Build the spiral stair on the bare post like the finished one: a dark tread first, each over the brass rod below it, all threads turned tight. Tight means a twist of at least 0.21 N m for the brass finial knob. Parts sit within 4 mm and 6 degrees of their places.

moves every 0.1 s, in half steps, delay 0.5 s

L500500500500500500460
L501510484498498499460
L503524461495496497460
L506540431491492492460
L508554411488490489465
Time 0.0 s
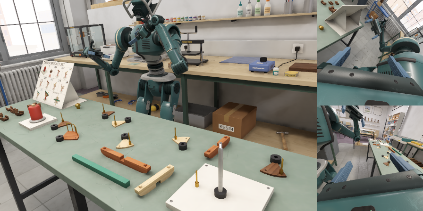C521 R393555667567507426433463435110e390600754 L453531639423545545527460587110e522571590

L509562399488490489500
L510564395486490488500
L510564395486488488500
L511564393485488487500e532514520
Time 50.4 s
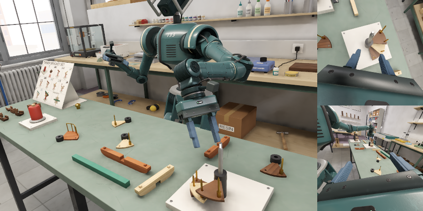C521 R435555586543507410417463458110e458600670 L523585395516586451405500470054e572552469

L432520591504538501500
L432518591504538501500
L432518591503538499500
L432518591503538499500
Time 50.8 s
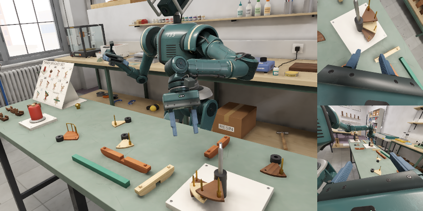C521 R435555586543507410417463458110e458600670 L509588413503587451400501496054e575553470

L433518592504538498500
L433518592506538499500
L433518592504538501500
L432518591503536499500
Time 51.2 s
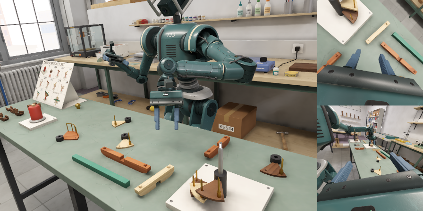C521 R435555586543507410417463458110e458600670 L494592432490589455403501523054e572557470

L433518592503536499500
L433518592504538498500
L434516591504538498500
L437516588503536499500
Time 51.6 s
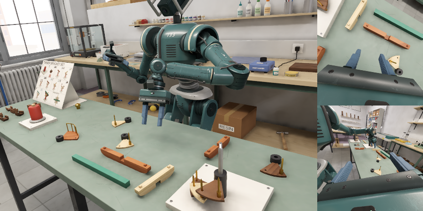C521 R435555586543507410417463458110e458600670 L480596451479590461412501548054e564563470

L451514571503528499500
L465510551501520498500
L483504525500510500500
L493502510
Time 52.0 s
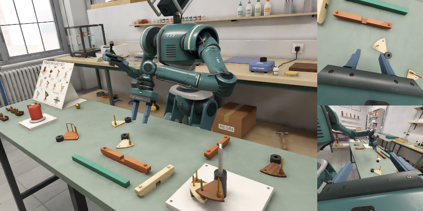C521 R435555586543507410417463458110e458600670 L466600470471591470428500570054e551570472

L500500500
hold
hold
hold
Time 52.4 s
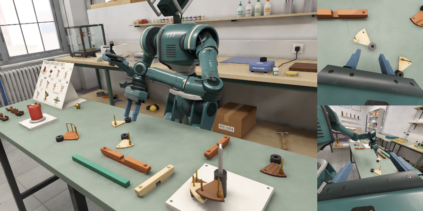C521 R435555586543507410417463458110e458600670 L456602484467591476442500582054e542573474

hold
L501500498
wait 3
L493518495
L485540490
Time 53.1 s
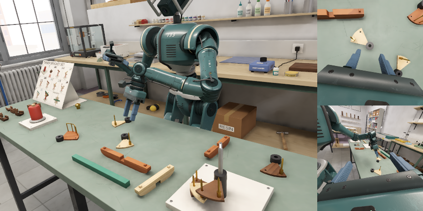C521 R435555586543507410417463458110e458600670 L456602484466591476443500582054e543573474

L477560484
L474568482
L477560484
L482546487500500500500
L486536493
L490528493
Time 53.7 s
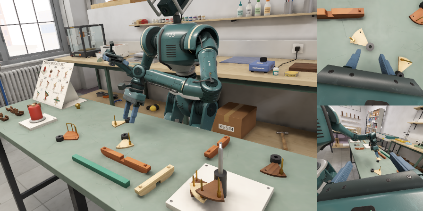C521 R435555586543507410417463458110e458600670 L454607482467591476443500582054e542575475

L495516497
hold
L500500500
L500500500500500500467
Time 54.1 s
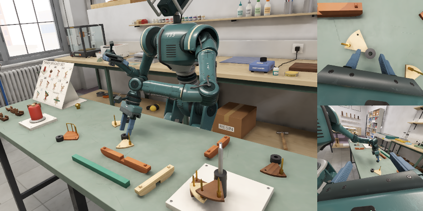C521 R435555586543507410417463458110e458600670 L450619479467591477443500582054e541578477

hold
L500498500
hold
hold
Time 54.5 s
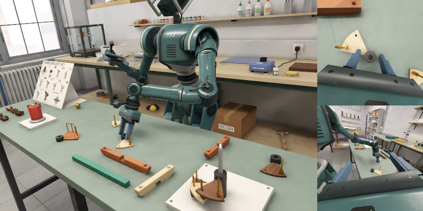C521 R435555586543507410417463458110e458600670 L449622478467591477443500582054e540579478

hold
hold
hold
L500474500
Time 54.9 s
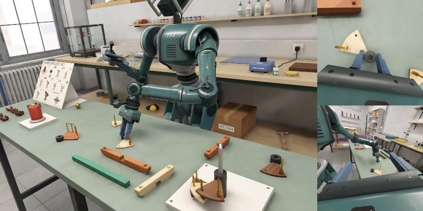C521 R435555586543507410417463458110e458600670 L449622478467591477443500582032e540579478

L497444501500502500500
L481416499500508500500
L464404499500514500500
L447400500500520500500
L437402500500524500500
L431404501502524501500
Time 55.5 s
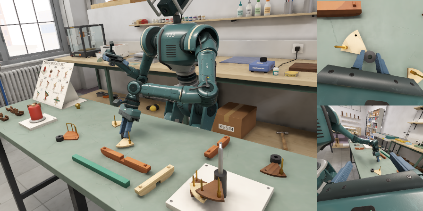C521 R435555586543507410417463458110e458600670 L449616478467591477443500582032e540577477

L431404501502524501500
L433406502500526500500
L436410502499526502500
L448426501499520502500
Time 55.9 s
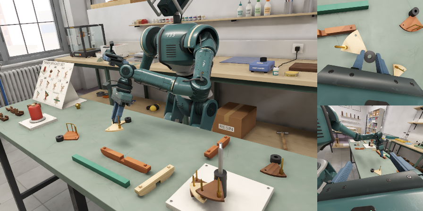C521 R435555586543507410417463458110e458600670 L439597478464592482454500589032e529569475

L463446501501514503500
L480472501
L493490500500502500500
hold
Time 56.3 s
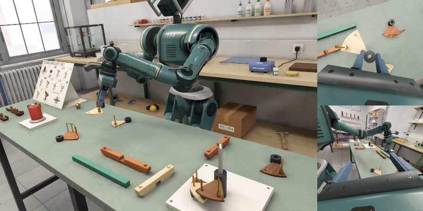C521 R435555586543507410417463458110e458600670 L425577479461592489471499596032e514558477

hold
hold
hold
B500501500
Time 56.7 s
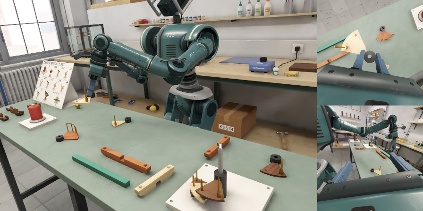C521 R435555586543507410417463458110e458600670 L420570479460591492477498597032e509553478

B500503501
B499506502
B498509503
B498513504
B498516506
B498518507
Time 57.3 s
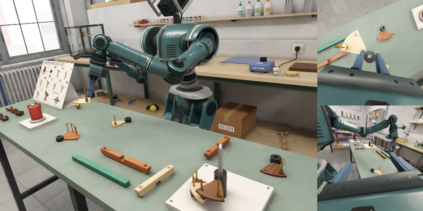C521 R435555586543507410417463458110e458600669 L420570478460591492477499597032e509553478

B497521508
B497524508
B496527509
B496529510
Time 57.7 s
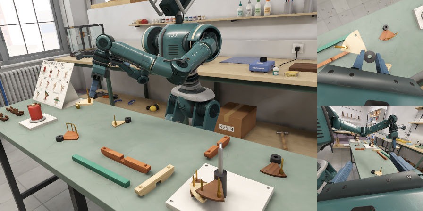C521 R438555582544507410418463457110e460600665 L425570473460591492476499597032e514553474

B495531511
B495533512
B495535512
B495537513
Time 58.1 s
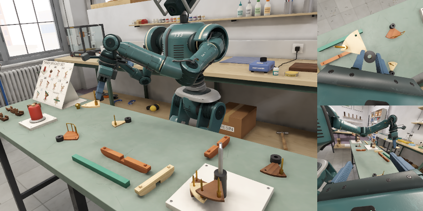C521 R445555572546507411419463455110e465600656 L435570464461591491474499596032e524553467

B495538513
B494539514
B494540514
L500500500 B494541515
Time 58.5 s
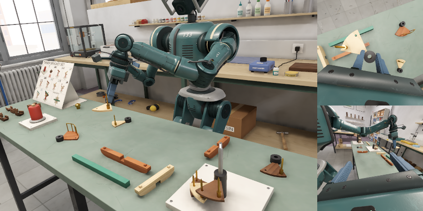C521 R456555560549507413420463452110e473600644 L449570451461591489471499596032e538553457

B494542514
B494542514
B494541514
B494541515
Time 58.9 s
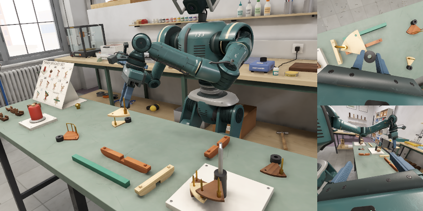C521 R468555545552507415422463449110e482600630 L466570436461591488467499594032e554553445

B494540515
B494540514
B494538513
B495537513
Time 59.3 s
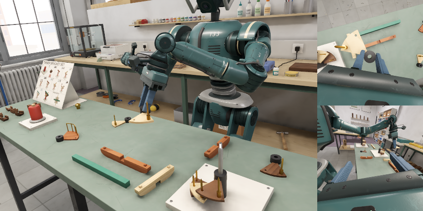C521 R485555528556507418425463446110e493600616 L487570419462591486462498593032e573553434

B495535513
B495534512
B495532511
B496530510
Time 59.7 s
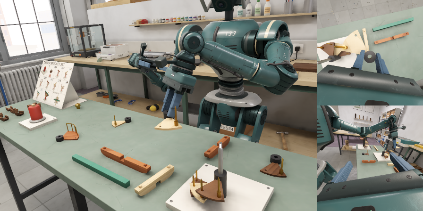C521 R497555516559507420427463443110e504600602 L503570407462591485459498591032e591553424

B496528510
B497525509
B497522508
B497519506
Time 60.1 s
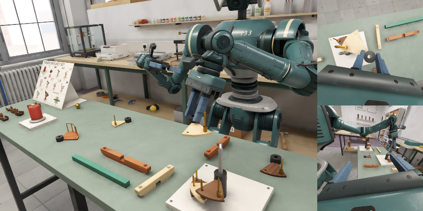C521 R510555505562507422429463440110e514600591 L520570396463591483456498590032e607553416

B498516505
B498513505
B499510504
B499507503
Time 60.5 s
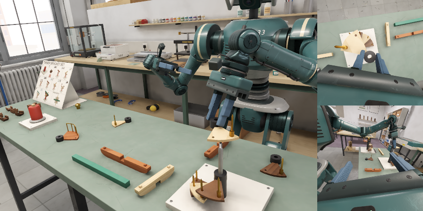C521 R520555496564507423430463439110e521600583 L533570388463591482454498589032e619553410

B500504501
hold
hold
hold
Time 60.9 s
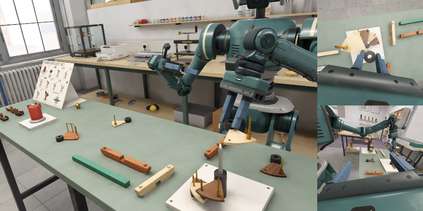C521 R525555492565507424431463438110e525600578 L539570384464591482452498588032e625553407

hold
hold
hold
hold
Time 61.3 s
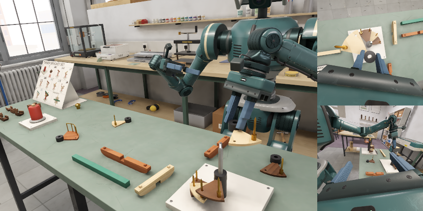C521 R526555491565507424431463437110e526600578 L540570383464591482452499588032e626553407

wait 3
L478506487
L455512474
L447518471
L456520476
L476524486
L492526494
L498532499
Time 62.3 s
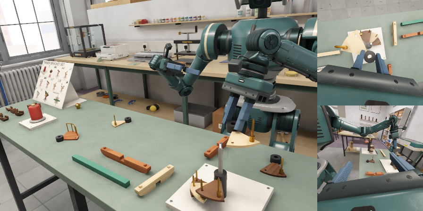C521 R526555491565507424431463437110e526600578 L536571381464592482452498588032e622551408

L500536500
L500544500
L500548500
L500550500
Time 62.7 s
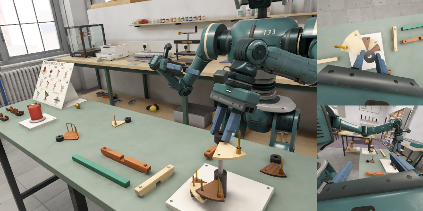C521 R526555491565507424431463437110e526600578 L530576378464591482452499588032e617551410

L501544498
L500548500
L500552500
L500546500
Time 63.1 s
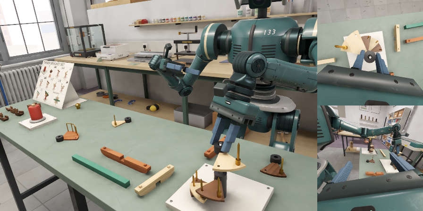C521 R526555491565507424431463437110e526600578 L530585378464592482452499588032e618555411

L500530500
L500516500
L500506500500500500518
hold
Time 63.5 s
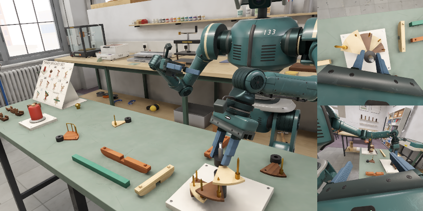C521 R526555491565507424431463437110e526600578 L530595378464591482452499588032e620560411

L500498500
hold
hold
hold
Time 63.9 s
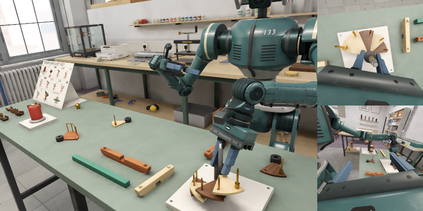C521 R526555491565507424431463437110e526600578 L530599378464591482452499588042e620562412

hold
hold
L499500502
hold
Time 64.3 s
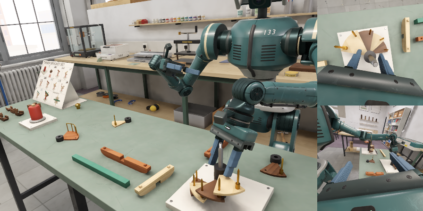C521 R526555491565507424431463437110e526600578 L530599378464591482452499588050e620562412

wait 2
L508476506500500500504
L519448511
L533420516
L546414522501504498500e534482482
L562434533501516498500
L574470544501530496500
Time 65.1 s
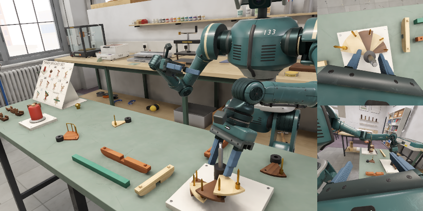C521 R526555491565507424431463437110e526600578 L531596378464591482452499588054e620561412

L577506546502538494500
L573526546502540494500
L568534545502540494500
L570536546501540496500
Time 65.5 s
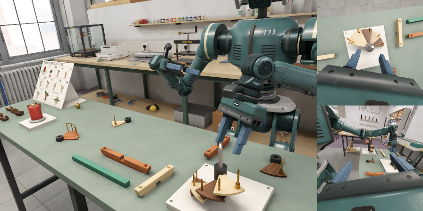C521 R526555491565507424431463437110e526600578 L539582383463591483456499590054e628558408

L570536546501540496500
L571536545501540496500
L570532544501542496500
L570532544499540494500
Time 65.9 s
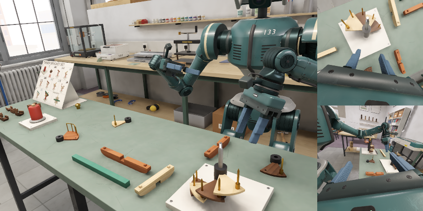C521 R526555491565507424431463437110e526600578 L555585393463593493482500598054e643562406

L570534544499540494500
L570534544499540494500
L570534544499540494500
L566530541499538494500
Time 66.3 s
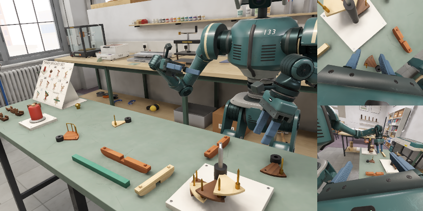C521 R526555491565507424431463437110e526600578 L571592403466594505515500599054e658565407

L555526533501530496500
L540518523499522497500
L521510512
hold
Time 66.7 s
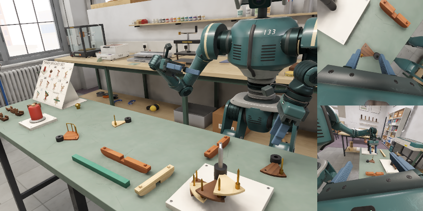C521 R526555491565507424431463437110e526600578 L583599411471595511539501592054e672564410

hold
hold
hold
L494518501
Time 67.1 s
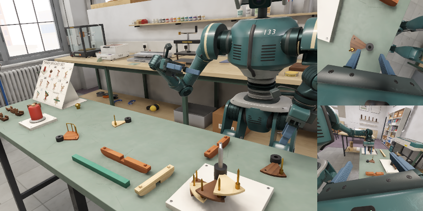C521 R526555491565507424431463437110e526600578 L592603416475596515553500585054e679563412

L488540504502502501500
L481560506
L479566505
L481560506
L488546506
L491536506
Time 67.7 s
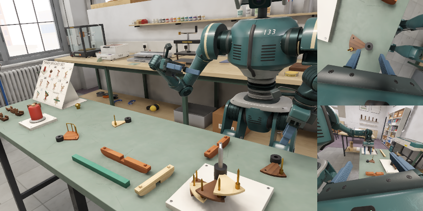C521 R526555491565507424431463437110e526600578 L591605417476596515553500585054e678565413

L494528505
L496516502
hold
hold
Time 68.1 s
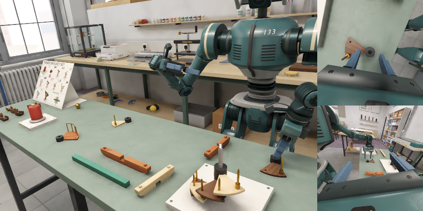C521 R526555491565507424431463437110e526600578 L588618418475596516554500584054e675570414

L499500502500500500467
hold
L500500500
hold
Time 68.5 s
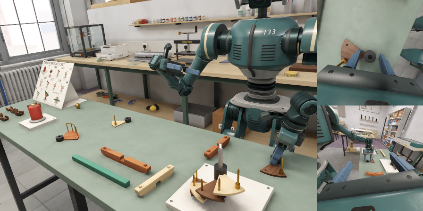C521 R526555491565507424431463437110e526600578 L587622418475596516554500584054e675572415

hold
hold
hold
hold
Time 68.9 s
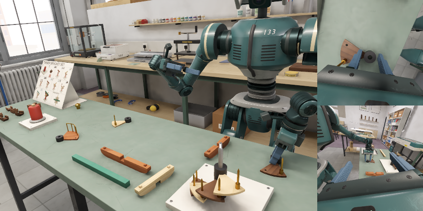C521 R526555491565507424431463437110e526600578 L586622419475596516554500584037e675572415

L500474500
L497446498500498500500
L482426487500488500500
L466426476500476500500
L451434466500466500500
L446446462500462500500
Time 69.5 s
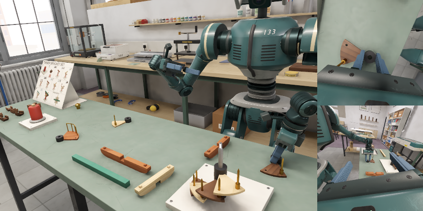C521 R526555491565507424431463437110e526600578 L587622418476596516554500584032e675571414

L443452460500460500500
L444452458500460500500
L443452460500460500500
L443452460499460502500
